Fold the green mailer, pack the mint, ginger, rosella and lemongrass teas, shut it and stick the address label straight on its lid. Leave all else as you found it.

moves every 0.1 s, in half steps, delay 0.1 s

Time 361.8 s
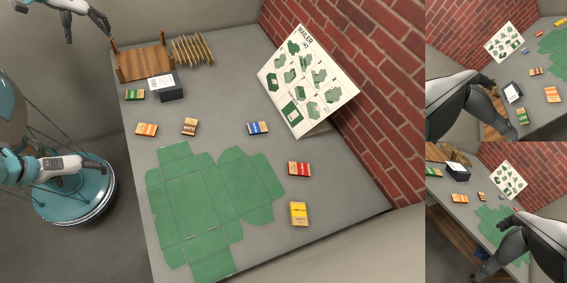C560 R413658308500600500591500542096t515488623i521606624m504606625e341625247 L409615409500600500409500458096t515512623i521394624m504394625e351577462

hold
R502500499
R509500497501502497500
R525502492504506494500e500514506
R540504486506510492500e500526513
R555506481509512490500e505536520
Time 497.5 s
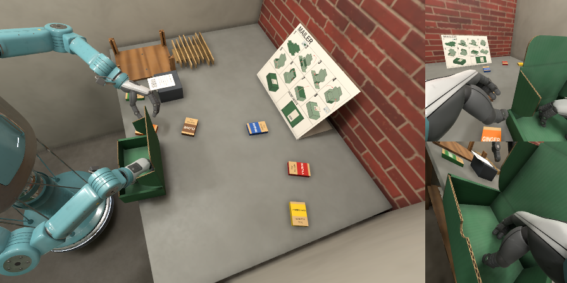C560 R444704330500600510570493571051t516512624i521579626m504578626e377677260 L446673379519576437402506479038t515480624i521426625m504427626e357646451

R503474503511532482500t500505500i500495500m500497499 L484486533530512502500t500505500i500496500m500495500
R504484507510530480500 L484488533531510504500i500497500
R506492511507530478500t499505500i500495500m500496500 L484488533531510504500t500504500i500496500m500497500
R506496513507530477500t499505500 L483488531528510503500t500504500i500496500m500496500
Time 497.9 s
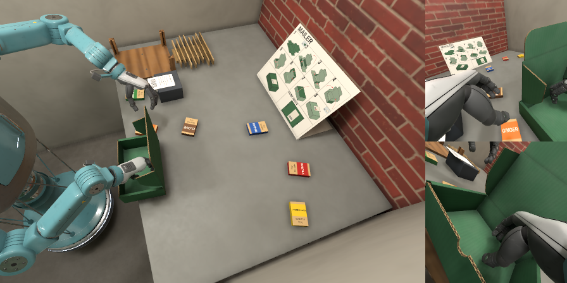C560 R446700331517597515582478552043t515516625i521574626m504574625e370682262 L442671386513588455401508488048t515485624i521422625m504422626e357640453

R505498515507530477500t500505500i500495500m500495500e467522520 L482496534525508504500t500504500i500496500m500496500
R507500514507530477500t500505500e476516517 L478508541520504504500t500505500i500496500m500495500
R508500516507528477500t500505500i500498500e481514519 L475518544516500503500i500496500
R508502518507528477500t500502500i500498500e481512525 L472524548512498504500t501505500i500495500m500495500
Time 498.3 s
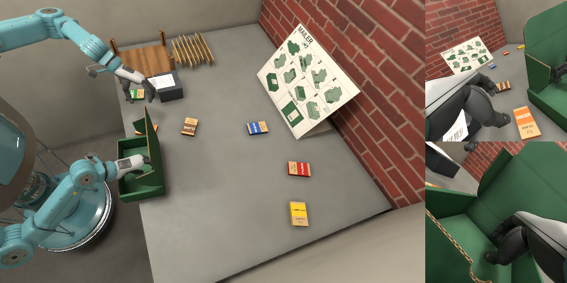C560 R448700334536592514586461533033t515522625i521569626m504570625e364686266 L438672395510594468401508493058t515490624i521417625m504416626e353636457

R512500517506526479500t500506499i500496499m500497500e491506524 L474522547512498504500
R520500516503520484500t500502500i500501500m500499500e507496521 L473522545512498504500t500505500i500495500m500495500
R539502514501512491500t500501500i500502500m500501500e525488519 L473522545513498506500t500504500
R558502516e540478524 L473522545513498506500t500505500i500495500m500495500
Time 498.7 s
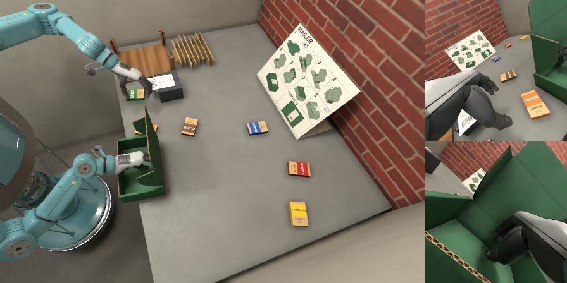C560 R453700337548587510585451519028t515525624i521569625m504568625e365686271 L432676405507597477400505492068t515495624i521411625m504411626e347635460

R574502517e546472531 L474522547514498504500t500504500
R580500517e550466536 L474522547514498504500t500505500i500495500m500495500
R548490511e532478521 L473522545512500504500t500505500i500496500m500496500
R489472498e499500492 L473522545512500504500t500505500i500495500m500495500
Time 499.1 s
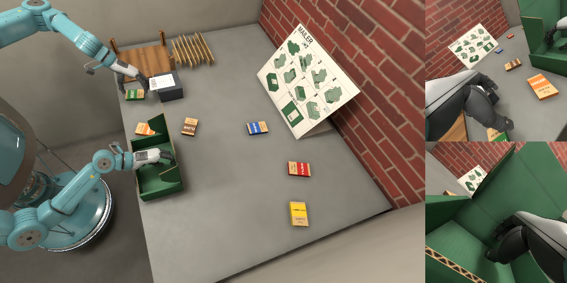C560 R467699341548587510585451519030t515525624i521570625m504569625e374680277 L426681415504599486400503491080t515500624i521406625m504406626e340633463

R454448484501498502500t500497500i500502500m500503500e492506469 L471522546512498504500t500505500i500496500m500496500
R454424476497494510500e522484452 L471520546514498504500t500505500i500495500m500495500
R468410475495492516500t500495500i500504500m500504500e551458451 L474522547515498506500t500505500i500496500m500495500
R477404476494490521500e557448463 L476524546513498506500t500504500i500496500m500495500
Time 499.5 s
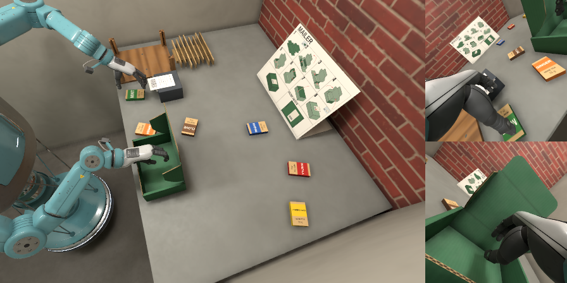C560 R458685337543590511587456522035t515522624i521572625m504573625e378677269 L420686425501600496400501490092t515507624i522399625m504400626e334631465

R468420469496492518500t500495500i500505500m500504500e537462472 L479518537510498503500t500504499i500496499m500495499
R450452454496498514500e509488465 Lt500504499i500496499m500495500
R444478437496502512500t500496500i500504500m500504500e490502453 L497502503
R454486423498504511500t500496500i500504500m500504500e486500446 Lm500498500
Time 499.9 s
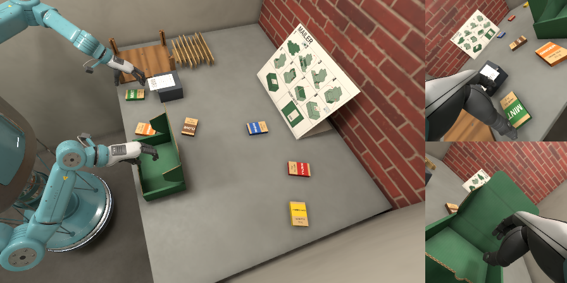C560 R449673327533594509591466525045t515517624i521577625m504577625e381673261 L418688430500600500401500489096t515512623i522394624m504394626e331630466

R471486415498504511500t500496500i500504500m500504500
R486490410496504512500t500495500i500504500m500504500
R502496408496504512500i500503500m500504500
R513502409496504512500t500495500i500504500m500505500
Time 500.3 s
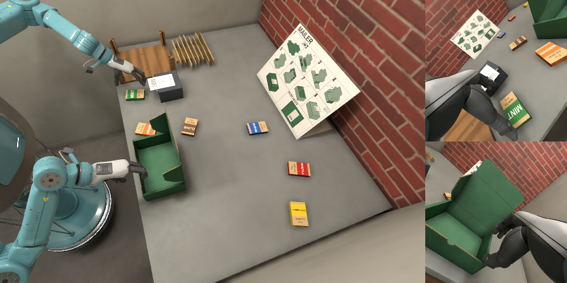C560 R445671309526596506594474523055t515512624i522582625m504582625e378672248 L418688430500600500401500489096t515512623i522394624m504393625e331630466

R523512412498504511500i500504500
R533526417498504513500t500495500i500505500m500505500
R530526439498504511500m500503500
R516514471
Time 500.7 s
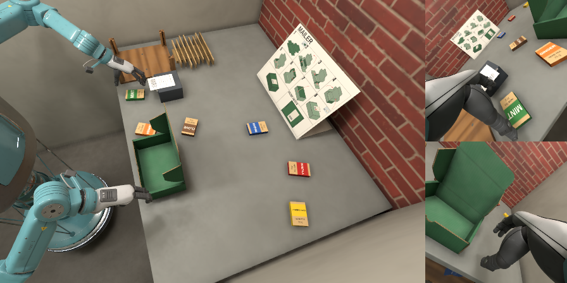C560 R450675293517598504596482521065t515507624i522587626m504587625e376669239 L418688430500600500401500489096t515512623i522394624m504393625e331630466

R504504492
hold
R500500500
hold
hold
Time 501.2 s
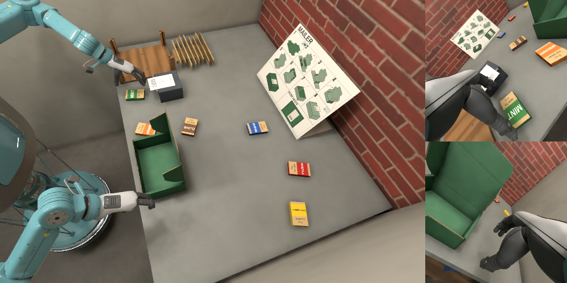C560 R451676292517599504596483521066t515506624i522587625m504587625e375669239 L418688430500600500401500489096t515512623i522394624m504393625e331630466

hold
R499498503
hold
L498498501
hold
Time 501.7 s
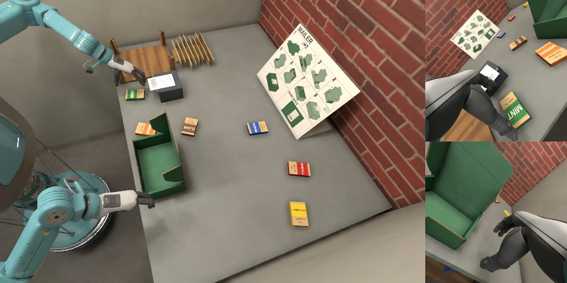C560 R451676292517599504596483521066t515506624i522587625m504587625e376669239 L418688430500600500401500489096t515512623i522394624m504393625e331630466

L500500500
L500506500t500498501i499503501m500503500
L493532498t500497501i499502501m500501500
L489558498t500493502i500505501m500503500
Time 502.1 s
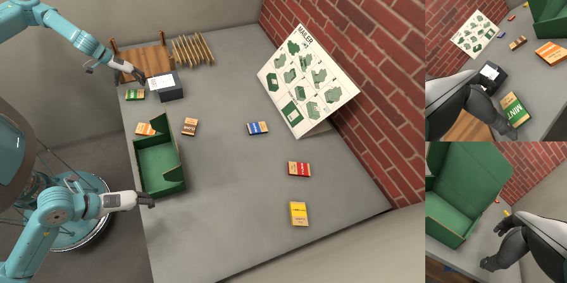C560 R451675292517598504596483521066t515506624i522587625m504587625e376669239 L417690430500600500401500489096t515511624i521396625m504395625e331631466

L497564499t500498500i500501500m500501500
L509556501t500501500
L511546501
L507540502
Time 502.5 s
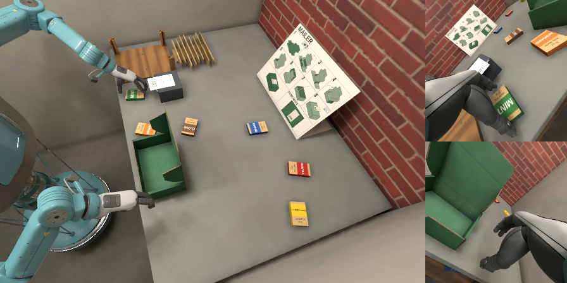C560 R451676292517599504596483521066t515506624i522587625m504587625e376669239 L418702430500600500401500489095t515509624i521401626m504396625e333635465

L504524501
L502510499
hold
Lt500495501i500497499m500503500
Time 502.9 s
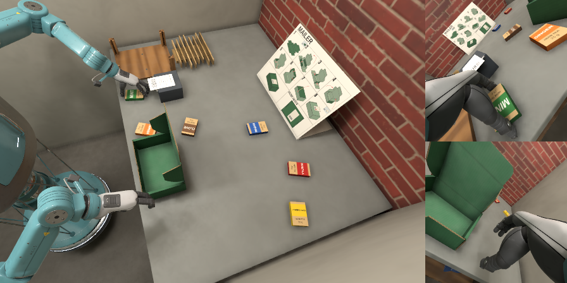C560 R451675292517599504596483521066t515506624i522587625m504587625e376669239 L418705430500600500401500489096t515510624i521401626m504396625e334637464

Lt500490501i500503499m500508500
Lt500487500i500506499m500512500
Lt500489500i500507499m500512500
Lt500501500i500497500m500499500
Lt500497501i500499501m500498500
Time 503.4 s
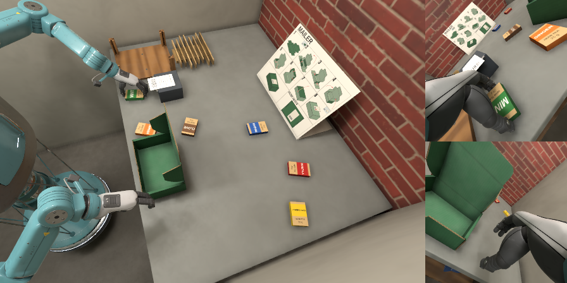C560 R451676292517599504596483521066t515506624i522587625m504587625e376669239 L418705430500600500401500489081t515501624i521405625m504405625e334637464

Lt500492502i500502502m500499500
Lt500491501m500502500
Lt500491501i500506501m500505500
hold
